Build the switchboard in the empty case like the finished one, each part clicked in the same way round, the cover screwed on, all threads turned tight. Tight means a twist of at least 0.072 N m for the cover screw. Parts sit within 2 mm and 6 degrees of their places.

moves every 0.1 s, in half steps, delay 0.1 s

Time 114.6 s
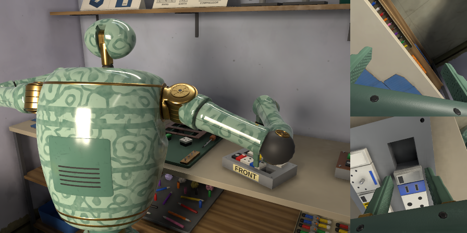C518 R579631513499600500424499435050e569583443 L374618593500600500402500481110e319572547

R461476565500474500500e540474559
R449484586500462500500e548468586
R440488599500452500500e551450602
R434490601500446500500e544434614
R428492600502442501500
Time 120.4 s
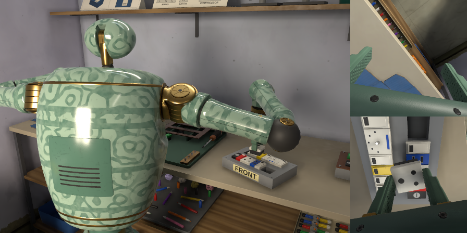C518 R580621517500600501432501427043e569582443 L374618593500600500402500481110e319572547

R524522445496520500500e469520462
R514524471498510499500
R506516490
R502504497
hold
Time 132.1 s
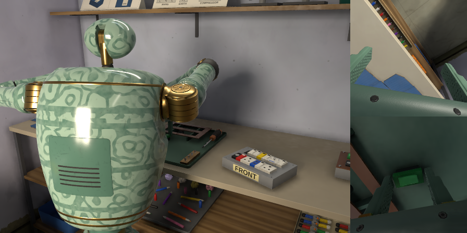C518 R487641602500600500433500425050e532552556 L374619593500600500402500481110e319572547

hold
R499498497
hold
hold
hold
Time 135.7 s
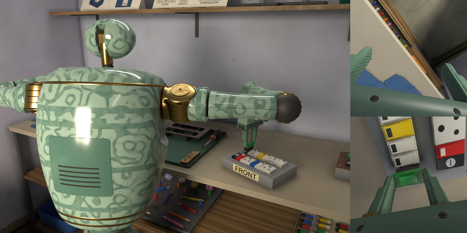C518 R575630546500600500423500436043e582567474 L374619593500600500402500481110e319572547

R500526500
R500528500
R501528498
R501526498
R501526498
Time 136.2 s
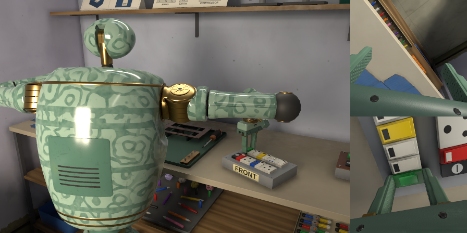C518 R575635546501600501423501436043e583566475 L374618593500600500402500481110e319572547

R501514498
R501500498
R501498498
hold
hold
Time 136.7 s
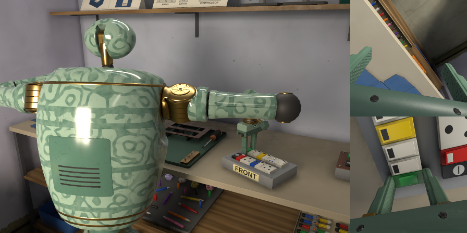C518 R575636546501600500423501436043e583567475 L374619593500600500402500481110e319572547

hold
R501498498499500502510
R501498498499500502507
hold
hold
R500496500
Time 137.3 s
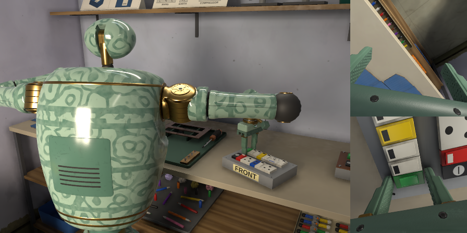C518 R575635546500600500423500436050e583567475 L374618593500600500402500481110e319572547

R500486500
R496474503
R486470517500498500500
R473472535500496500495
R456476562500494500500
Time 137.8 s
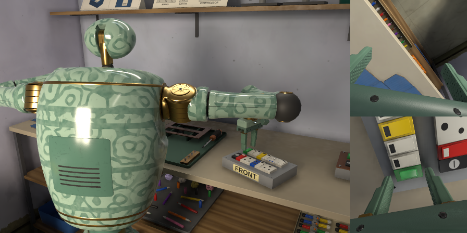C518 R573630549500600500424500435050e583565479 L374618593500600500402500481110e319572547

R440482583500490500492
R432488593500488500500
R430492596500486500497
R427494597500486500500e468464615
R426494599502484501497
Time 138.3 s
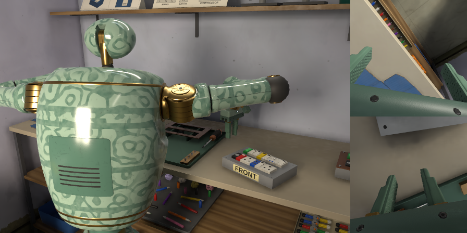C518 R556627572500600499431499428038e579555509 L374619593500600500402500481110e319571547

R427492601503484499500
R428494600503484499500
R428494600502486501500
R432494597502486501500
R437500588503488499500
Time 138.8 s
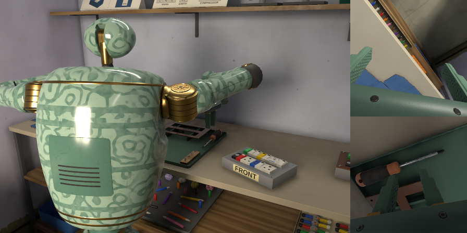C518 R536625599500600499442499418035e562554537 L374619593500600500402500481110e319571547

R444508579503490499500
R455518564502490501500
R465526549502492501500
R481530530
R494528515
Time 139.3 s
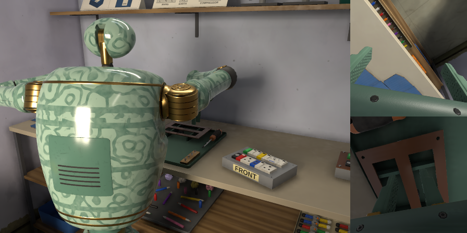C518 R522630617499600499450499414035e546560550 L374619593500600500402500481110e319571547

R500516504
hold
hold
hold
R503506499
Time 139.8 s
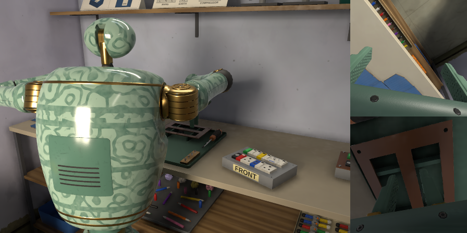C518 R522633618500600500449500414035e545561551 L374619593500600500402500481110e319571547

R503514499
R503524499500498500500e498508503
R501530498
R500528500
R500518500
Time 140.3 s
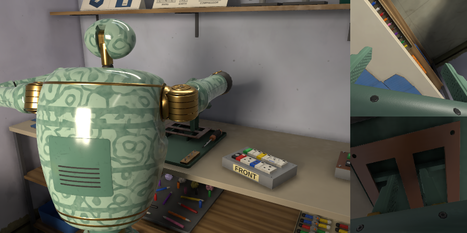C518 R523640618500600500450500413035e545564552 L374619593500600500402500481110e319572547

R501508498
hold
hold
R499498497501500498481
hold
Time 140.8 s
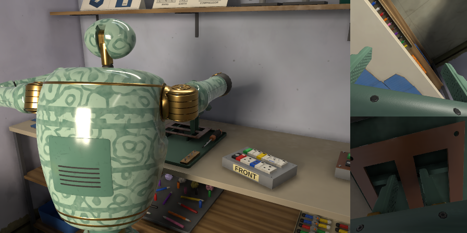C518 R523641618500600500450500413025e545565552 L374619593500600500402500481110e319572547

R500498500500500500500
hold
hold
hold
R501482498
R503464495
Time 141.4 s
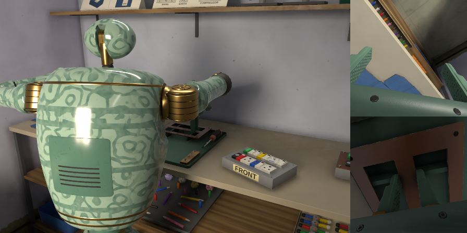C518 R523640618500600500450500413025e545564552 L374619593500600500402500481110e319572547

R509452484500502500500
R517448470500504500500
R529454452497504501500
R542464434497506501500
R551478416498508499500e569470433
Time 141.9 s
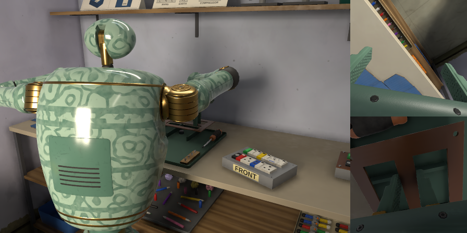C518 R528628610501600500448500415025e556556543 L374619593500600500402500481110e319572547

R560486405497508498500e572476421
R565492396497510498500e570484411
R567496393497512498500
R568494391496512500500
R567496393496510500500
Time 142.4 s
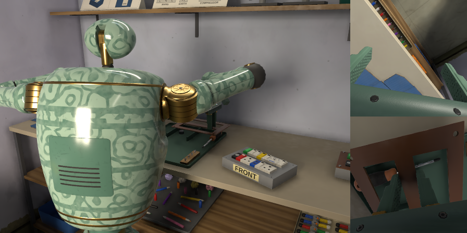C518 R545625584503600499440500420025e574553518 L374619593500600500402500481110e319572547

R567496393497510498500
R568496391497512496500
R567496393497512498500
R567496393497512498500
R567496393495512497500
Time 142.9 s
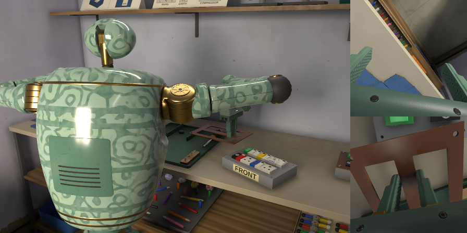C518 R563624555504600496432500426025e583561485 L374619593500600500402500481110e319572547

R568498394495510497500
R569498392497510498500
R567498393497510496500e469562396
R566502395497510496500
R560510405498508499500
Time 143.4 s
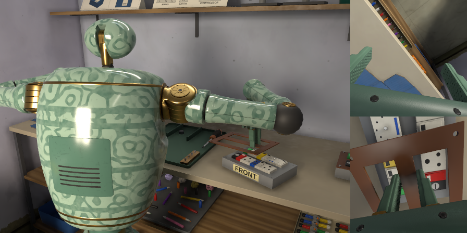C518 R581623527506600494426501433025e577577456 L374619593500600500402500481110e319572547

R545514431498504499500
R527516460
R512512482498502499500e491514488
R504504493e497508498
Re498506499
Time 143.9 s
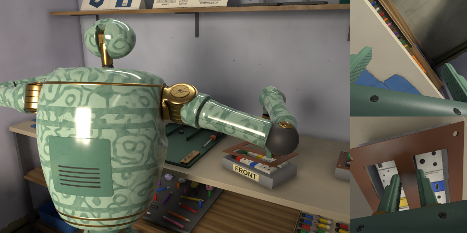C518 R590627514506600493423500436025e572582448 L374619593500600500402500481110e319572547

hold
hold
R496504500
R492510498
R495514497
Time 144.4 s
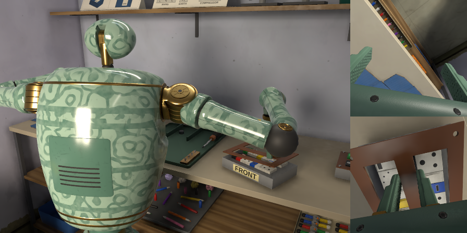C518 R589628514506600493423500436025e572582447 L374619593500600500402500481110e319572547

R498514499
R500510500
R500506500
R500502500500500500500
hold
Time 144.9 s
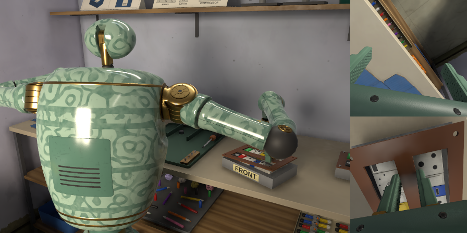C518 R589631514506600493423500436025e571583447 L374619593500600500402500481110e319572547

R502502501
hold
R503500499
R504500500
hold
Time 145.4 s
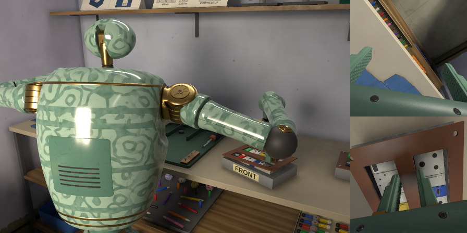C518 R590631515506600493423500436025e571583448 L374619593500600500402500481110e319572547

R502502501
R500504500
R499508497502502501500
R497510496503502502500
R500508496
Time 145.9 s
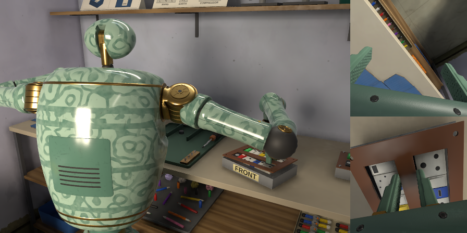C518 R590632514504600494423500436025e571584447 L374619593500600500402500481110e319572547

hold
hold
hold
R500500500502498501500
hold
R498500499502500501500
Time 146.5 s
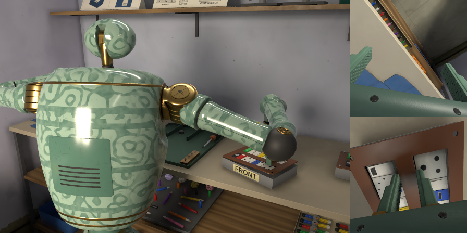C518 R590633514505600495423500436025e570585446 L374619593500600500402500481110e319572547

R498500499502500501510
R500500500502500501504
hold
hold
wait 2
R499486497
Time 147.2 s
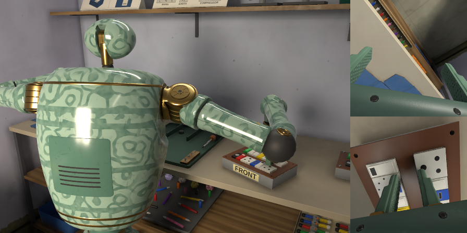C518 R590634514504600496423500436029e570585446 L374619593500600500402500481110e319572547

R496474503e506488506
R484474521e514484519
R469478542e524474534
R449486570e536466559
R433490591499500502503
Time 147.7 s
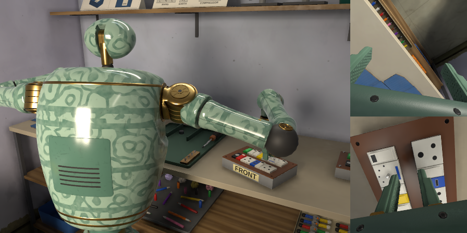C518 R585628521504600496423501436029e575579453 L374619593500600500402500481110e319572547

R427492601
R424496604503500502500
R424496604
R424496604
R423498606e494452630
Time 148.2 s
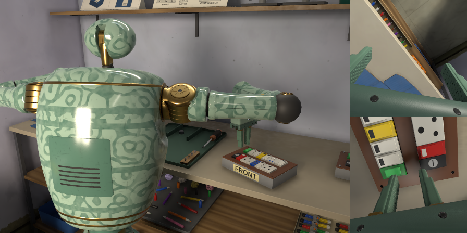C518 R565627548504600496423500436032e583561485 L374618593500600500402500481110e319572547

R423498606503500502500e482466630
R423498606
R424494607503500502500
R423494608505500503500
R423496606
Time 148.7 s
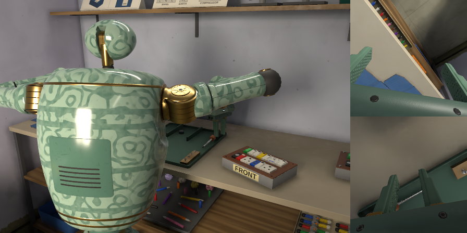C518 R544627577503600497423500436032e574553519 L374619593500600500402500480110e319572547

R424496607503500502500
R423496608503500502500
R422496607
R425498605503500502500
R426502603
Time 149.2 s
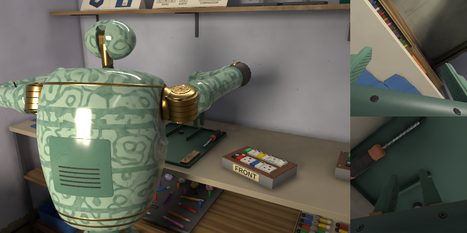C518 R522626606501600498423499436032e552554546 L374619593500600500402500481110e319572547

R432510597504500500500
R444520579e400532552
R460526560
R475528536
R489530519
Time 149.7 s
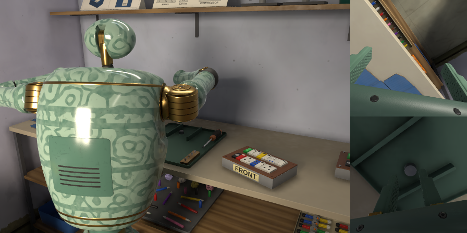C518 R507631626500600499423499436032e527564559 L374619593500600500402500481110e319572547

R500518509
hold
R501498498502500501500
hold
hold
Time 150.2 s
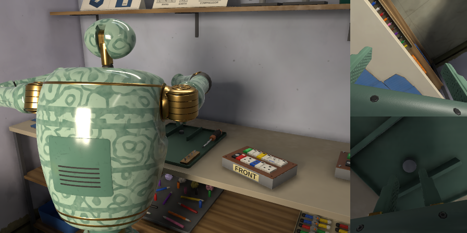C518 R506635628500600500423500436032e526565560 L374619593500600500402500481110e319572547

R501506498
R500516496
R501532494
R502542492
R501536494
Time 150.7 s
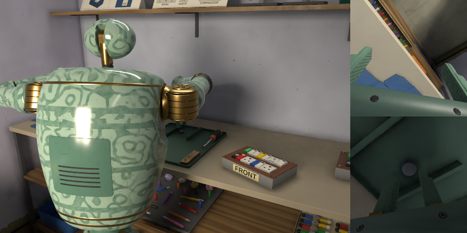C518 R506640627500600500423500436032e526569559 L374619593500600500402500481110e319572547

R499524497
R500510500
hold
hold
R499498497500500500483
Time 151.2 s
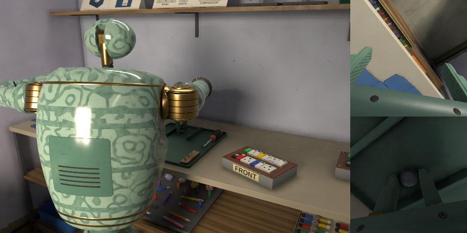C518 R506644627500600500423500436032e526571559 L374619593500600500402500481110e319572547

hold
R500498500
hold
hold
hold
R501482498
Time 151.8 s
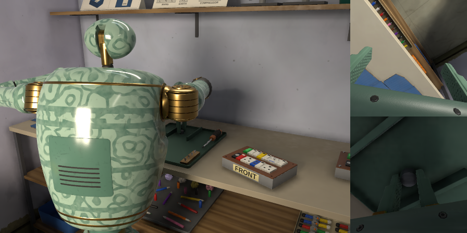C518 R506644627500600500423500436025e526571559 L374619593500600500402500481110e319572547

R501464498
R503450495
R508448486500502500500e527458492
R523452472
R537460454500504500500
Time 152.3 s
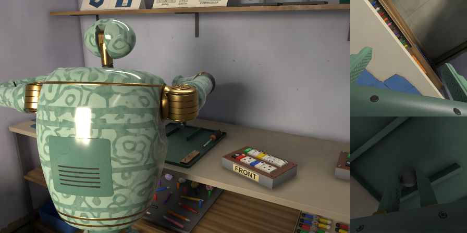C518 R508634625500600501422501437025e534562557 L374619593500600500402500481110e319572547

R552470435499506502500
R566478420497508501500
R577486408497508501500
R582492402497510501500e593474417
R584494398497512501500e585480410
